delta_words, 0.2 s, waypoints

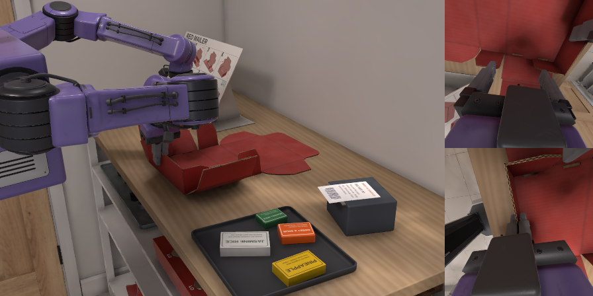R -190 549 1247, -12 97 23, 87 0 48, 7. L -129 492 1380, 0 100 0, -88 0 -48, 94. Base. Camera 596, -1 39 92, 100 3 0

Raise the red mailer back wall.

R right 2 down 3 away 1 cw 1 close 2 L right 50 down 4 away 32 B500500500
